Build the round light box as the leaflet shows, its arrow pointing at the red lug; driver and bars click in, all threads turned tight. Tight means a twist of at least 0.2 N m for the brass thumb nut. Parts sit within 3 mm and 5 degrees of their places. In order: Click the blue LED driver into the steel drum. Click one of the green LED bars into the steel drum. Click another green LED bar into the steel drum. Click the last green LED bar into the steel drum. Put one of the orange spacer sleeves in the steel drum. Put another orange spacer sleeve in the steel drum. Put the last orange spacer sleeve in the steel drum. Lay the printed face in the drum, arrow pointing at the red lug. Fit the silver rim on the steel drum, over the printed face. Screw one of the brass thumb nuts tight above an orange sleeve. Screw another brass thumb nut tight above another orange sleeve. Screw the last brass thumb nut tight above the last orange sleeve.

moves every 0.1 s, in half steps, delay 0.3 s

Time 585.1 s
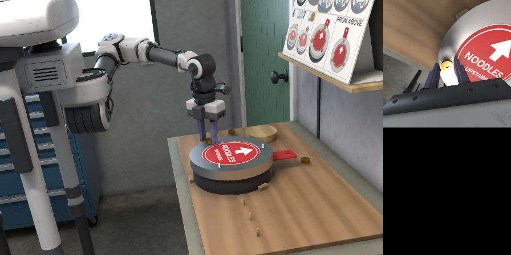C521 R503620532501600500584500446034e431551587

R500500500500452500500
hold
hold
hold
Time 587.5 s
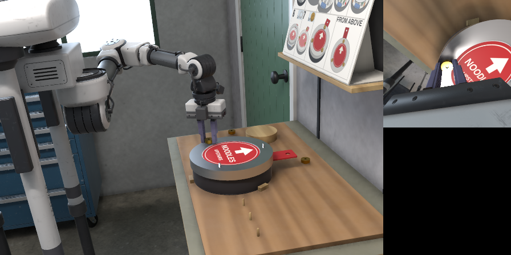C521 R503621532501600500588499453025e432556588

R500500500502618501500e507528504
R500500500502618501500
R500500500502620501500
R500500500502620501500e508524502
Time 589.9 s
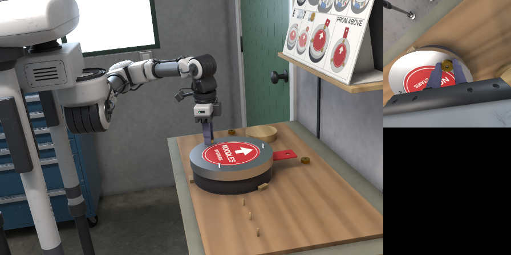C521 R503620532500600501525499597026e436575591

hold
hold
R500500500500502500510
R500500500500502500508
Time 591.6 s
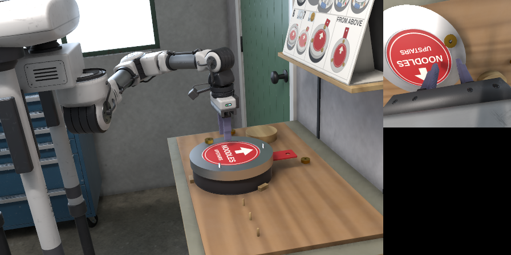C521 R517616530499600500470499595041e449568588

R568500489499394497500e552480472
R568500489500394500500e550480471
R568500489500394500500e552482467
R570500489501394498500e551484466
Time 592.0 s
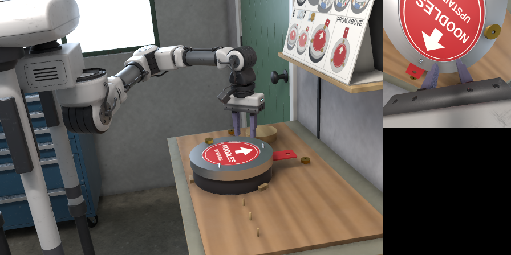C521 R532616527499600500412499547041e461563582

R570500489501394498500e549488465
R568500489499394497500e544488465
R568500489498394487500e531488474
R566500488497396476500e517486482
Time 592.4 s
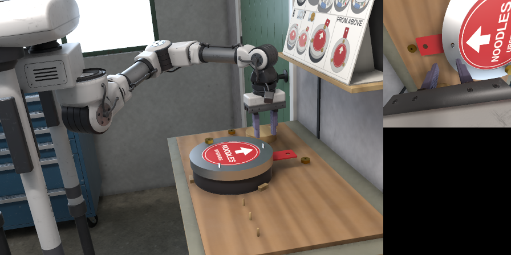C521 R547616525499600500404499471041e472559575

R563504489494400469500e508490490
R560512490490406469500e509496491
R550536491488424473500e509510496
R538560494488446480500e509526500
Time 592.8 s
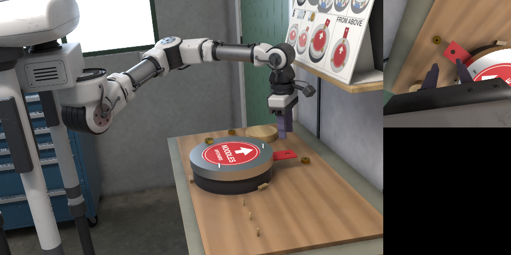C521 R562616522508600501453504412041e480556569

R520566497493468487500
R507556499
R501532498
R498512499500500500500
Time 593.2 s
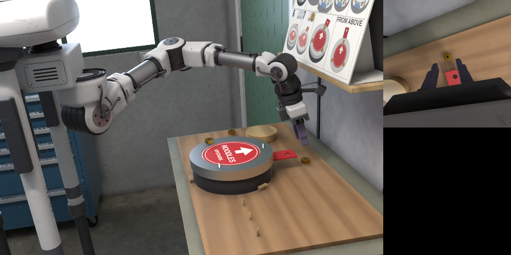C521 R572624520525597502508500400041e482558568

hold
hold
hold
hold
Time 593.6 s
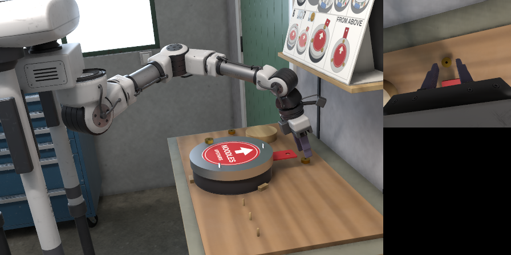C521 R573631520527596503514499401041e483562568

R504516502499500497500
R507532504500500500500
R507536504498500515500
R504530502496500532500e538520468
R500520500495500538500e547514457
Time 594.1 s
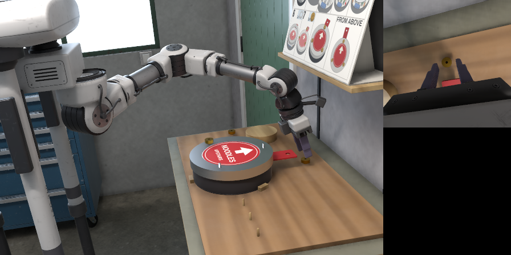C521 R574632520528596503514499401041e483563569

R498512499496500537460
R498506499496500523500
hold
hold
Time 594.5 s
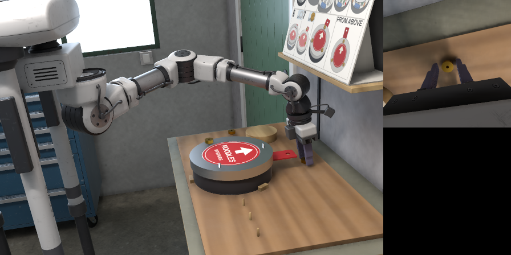C521 R575639521510599501514499401041e490567563

hold
hold
hold
hold
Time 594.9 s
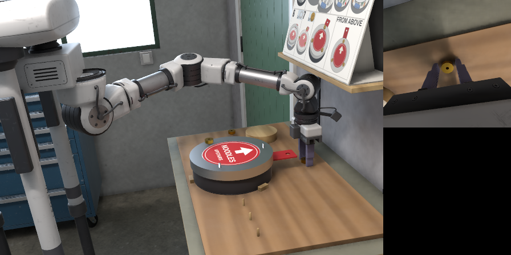C521 R574639521500600499514499401031e493569559

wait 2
R502494501503500479500
R502484501506498460500
R496456500504494459500e448460544
R489432496498482474500e457450529
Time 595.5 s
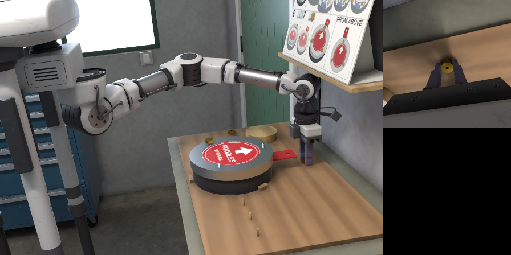C521 R575639521501600499514499401026e493569559

R469428494489450499500e474452511
R447436493480418519500e487458499
R435448494480398528500e491462495
R431460492484392530500e492464493
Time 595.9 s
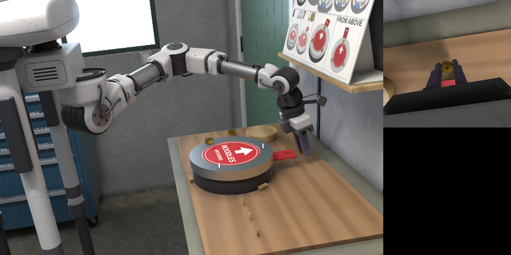C521 R573629521525597503525496403026e483561568

R429466488487388523500e485474503
R429468488492386514500e473484515
R428468490496388507500e464492524
R433470493498394504500e461490524
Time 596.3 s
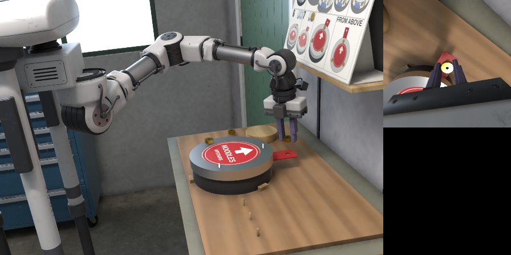C521 R559619519505600501584496446026e481553567

R447476493499414502500
R464482494500440500500
R483492498500470500500
hold
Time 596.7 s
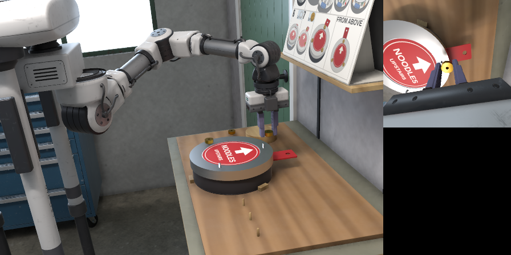C521 R544612517500600500598500522026e473550572

R500500500499498502500
hold
hold
R501512498501500498500
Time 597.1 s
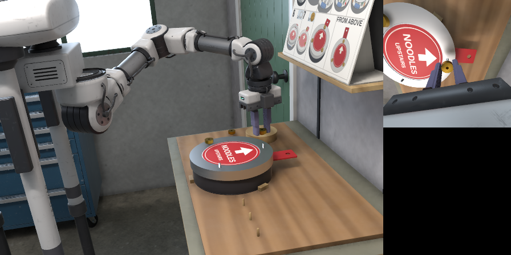C521 R541611516500600500592500540026e470547573

R502526496503500499500
R503530495
R503528495
R501522498
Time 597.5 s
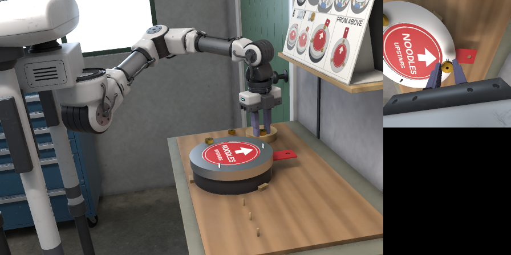C521 R541612516500600501591499541026e470547573

R499516502
R499510502503500499500
R500508500
R500504500500500500500
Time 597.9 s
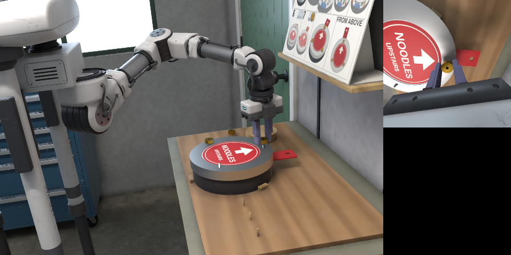C521 R542618515500600501591499541026e472550572

hold
hold
hold
R500504500
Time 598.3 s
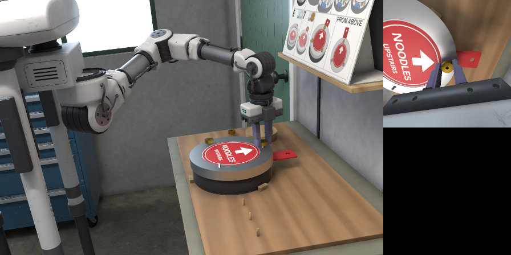C521 R542619515500600502591499541026e473551572

R500508500500508500500
R501508498500546500500e501508503
R500504500500588500500e499516506
R500504500500608500500
R498504499502614501500e500528509
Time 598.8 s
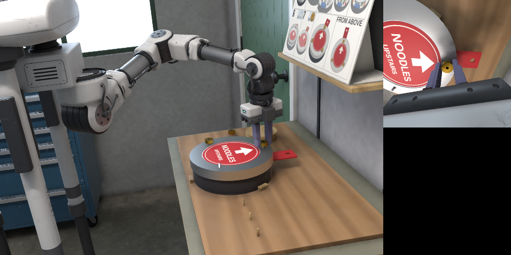C521 R542620516500600502592499539026e473551573

R498504499502614501500
R498504499500614500500e501526507
R496504498499614502500
R496504498502614501500e502524505
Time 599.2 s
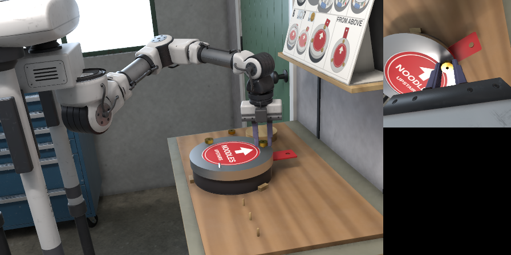C521 R542620516502600501595499469026e473556574

R496504498502614501500
R496504500501616503500e504522502
R496504500501616503500
R496504500501614503500e504520502
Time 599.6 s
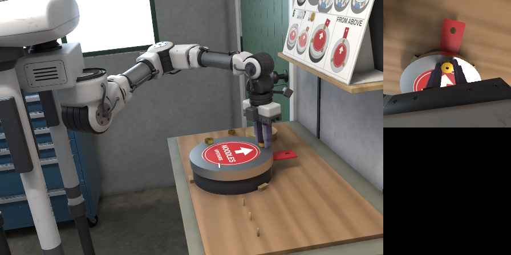C521 R542620515503600500542499409026e473561576

R496504500502614501500
R495504502502614501500e505516498
R496504503502614501500
R496504503502614501500e505516498
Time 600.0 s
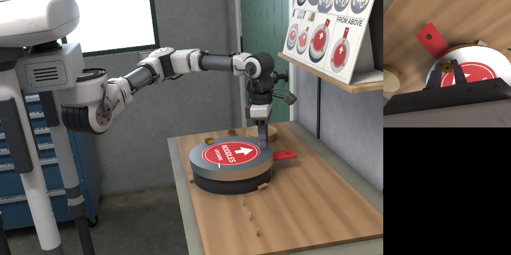C521 R542620515502600498461499408026e473566576

R496504503502614501500
R498504504502614501500e506510497
R498504504502614501500
R498504504502614501500
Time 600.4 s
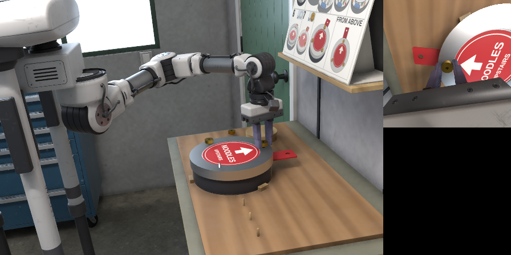C521 R542620515500600497406499466026e474569576

R498504504502614501500e506512497
R500504504502614501500
R501504503503614499500e504504497
R501504503503614499500
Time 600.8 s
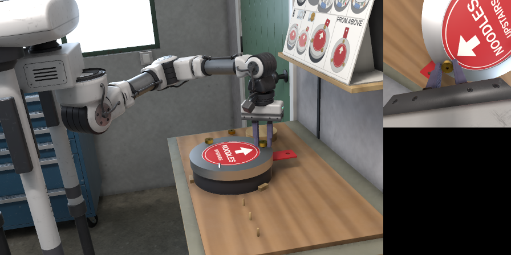C521 R541620515498600498412499547026e475573576

R501504503502614501500e504506497
R501504503502608501510
R502504501502568501508
R502504501502526501500
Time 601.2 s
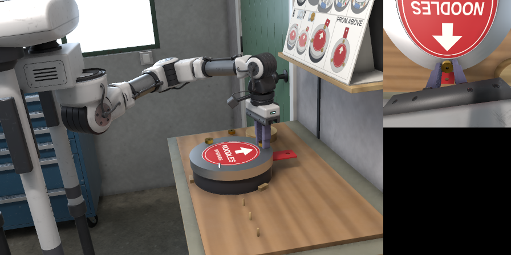C521 R541620515498600500474499597026e476574575

hold
hold
hold
R498498499501492498500
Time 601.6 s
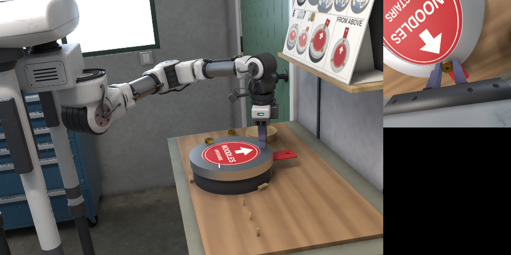C521 R541620515498600501525499597030e476575575

R500500500499452497500e497488501
R500500500498408499500
R500500500500386500500e496490503
R500500500500382500500
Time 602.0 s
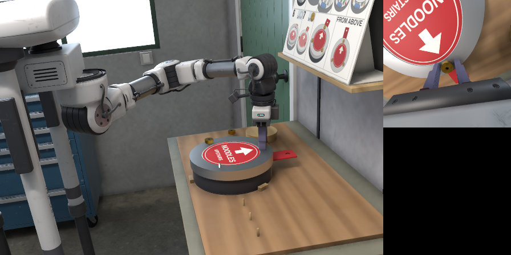C521 R541621515498600502523499597034e476575575

R500500500501382498500e497488501
R500500500501382498500
R500498500501382498500e494486503
R500500500500382500500
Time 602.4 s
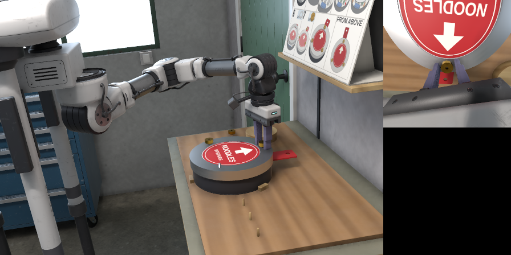C521 R541621515498600500450499587034e476573576

R500500500500382500500e498482499
R500500500501380498500
R500498500501380498500e495482502
R500500500500382500500
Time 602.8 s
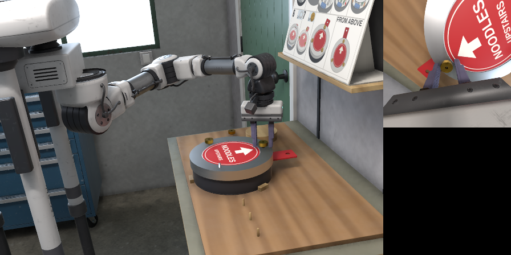C521 R541620515499600500402499518034e475571576

R500500500500382500500e499482497
R500500500500382500500
R500500500500382500500e496480500
R500500500500380500500
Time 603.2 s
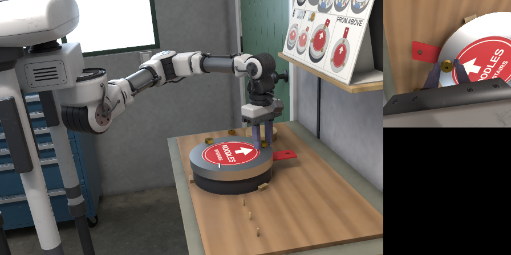C521 R541620515500600500423499436034e474568576

R500500500500380500500e496478498
R500500500498382499500
R499500502498382499500e495476497
R500500500500382500500
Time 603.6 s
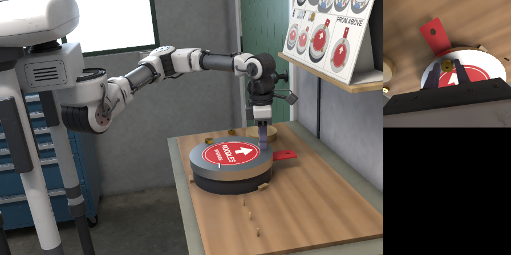C521 R542620515500600500500500400034e474564576

R500500500500382500500e496472495
R500500500500382500500
R501498503500382500500e497472494
R500500500498388499486
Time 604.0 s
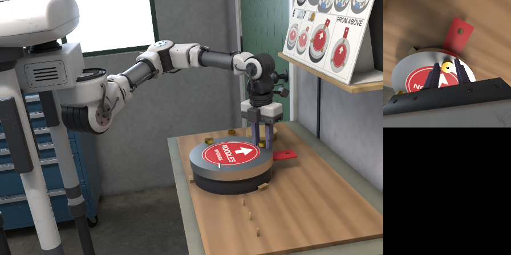C521 R541620515500600500576500435034e473559575

R500500500500430500500
R500500500500474500500
hold
hold
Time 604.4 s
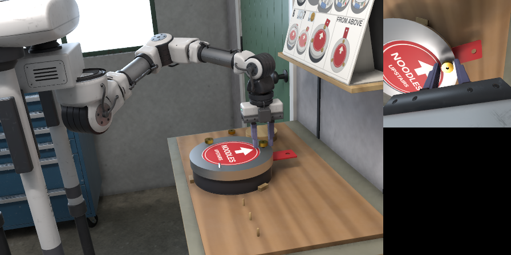C521 R541620515500600500599500515034e472554574

hold
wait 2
R500500500500548500500e498506504
R500500500500596500500
R498500499500618500500e503526506
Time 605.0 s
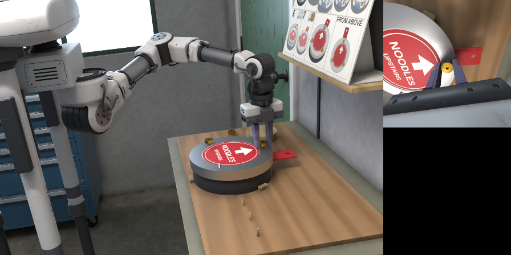C521 R542620515500600500596500526026e472553574

R498500499500618500500
R498500499500618500500e502524505
R498500499500618500500
R498500499500620500500e503522504
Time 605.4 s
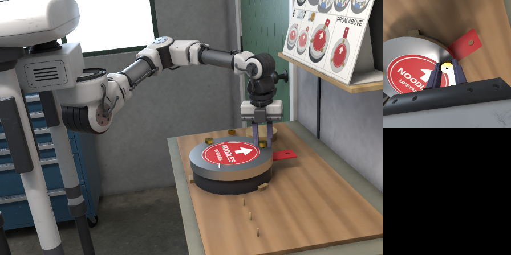C521 R542620515500600500592500461026e473557574

R498500499500620500500
R497500501500618500500e504518500
R497500501502618501500
R497500501502620501500e504518500
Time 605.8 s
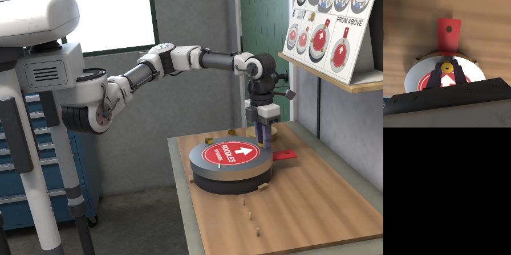C521 R542620515500600499529499404026e473562575

R497500501502620501500
R497500501502618501500e502512501
R497500501502618501500
R496500503502618501500e502514501
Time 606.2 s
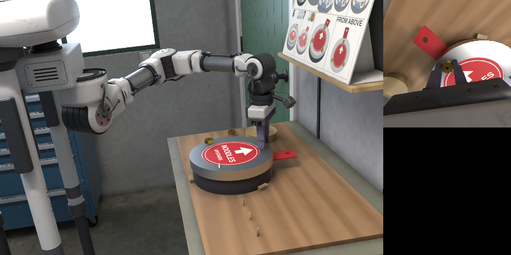C521 R542621515500600499445499416026e474566576

R498500504502618501500
R499500502502618501500e503510499
R499500502502620501500
R499500502500620500500e499510502
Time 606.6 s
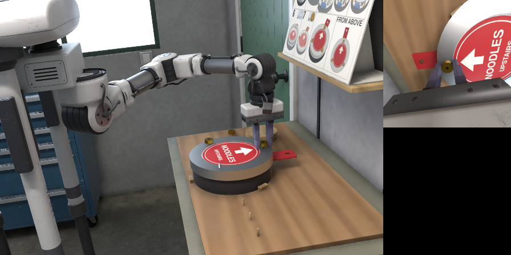C521 R542621515500600500401500487026e475570576

R499498502500618500500
R501498503502618501500e504506497
R501498503502618501500
R502498501502618501500e503510499
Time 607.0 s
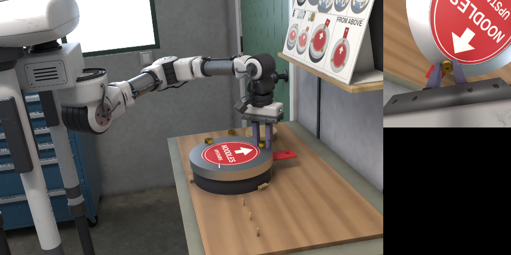C521 R541621515500600500427500568026e475572576

R502498501500612500510
R500498500500572500507e500500500
hold
hold
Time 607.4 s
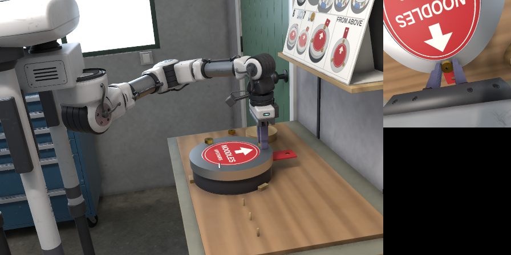C521 R541621515500600501504499600026e475575576

hold
R500500500500500500500
R500502500500492500500
R500502500500452500500
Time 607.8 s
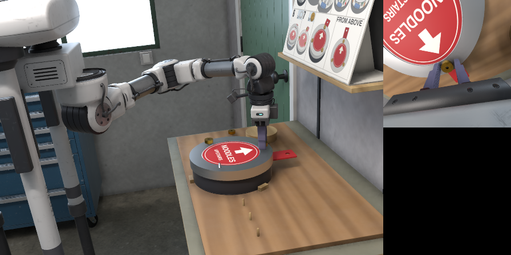C521 R541620515500600500525500597033e475575576

R500500500500408500500e501490498
R500500500500386500500
R500500500500382500500e501486498
R500500500500382500500
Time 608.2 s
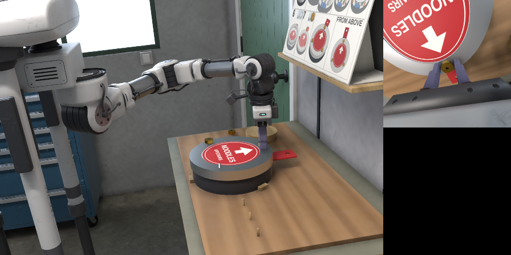C521 R541621515500600500502500600033e475575576

R500500500500382500500e497486501
R500500500500382500500
R500498500501380498500e497488501
R500500500501380498500e497486501
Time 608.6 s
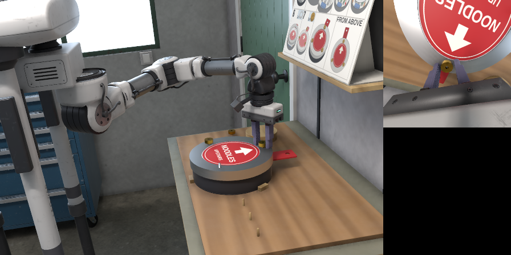C521 R541620515499600500425499566033e475573576

R500500500500382500500
R500500500498382499500e498488499
R500500500498382499500e496482500
R500500500500382500500
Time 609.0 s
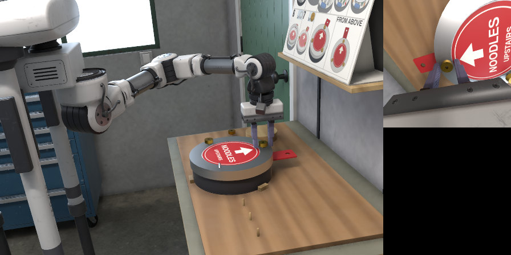C521 R541620515499600500401500485033e475570576

R500500500500380500500e499480497
R500500500500380500500
R500500500500382500500e496480500
R500500500498382499500
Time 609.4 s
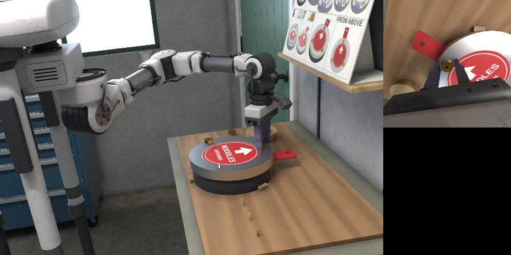C521 R541620515500600500448500415033e474567576

R500500500498382499500e497478496
R500500500500382500500
R500498500500382500500e495474497
R500500500500382500500
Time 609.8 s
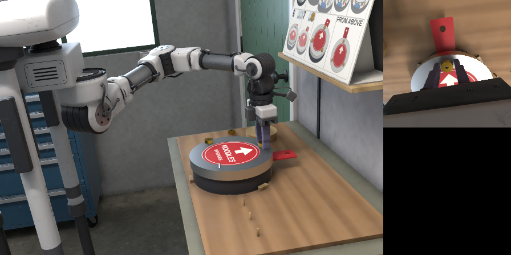C521 R542620515500600499532499405033e473563576

R500500500500380500500e496472495
R500500500498380499500
R500500500500390500487e497472494
R500500500500430500500
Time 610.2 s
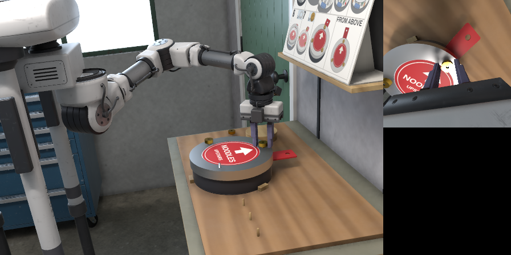C521 R541621515500600500593500463033e473558575

hold
R499500502500496500500
hold
hold
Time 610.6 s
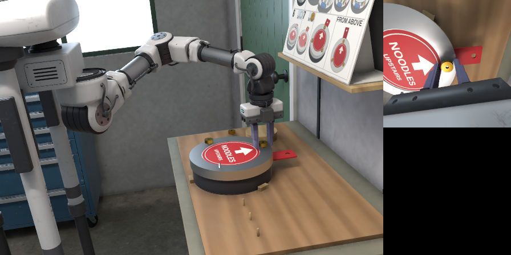C521 R542620515500600500597500526033e473553573

R500500500500508500500
R500500500500548500500
R500500500500592500500e502522505
R500500500500614500500
